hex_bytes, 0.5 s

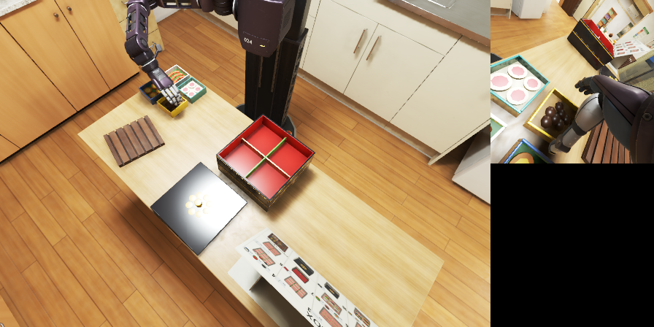R -288 804 732, 0 100 0, 76 0 -65, 81, tips 13 -19 99, 17 97 100, 4 98 101, -10 98 97, -24 96 80. Base. Camera 879, 1 89 46, 100 -2 0

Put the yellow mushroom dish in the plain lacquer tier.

7FC7FF9C0800800800000800800800800800800800800800800800800800800800800800800
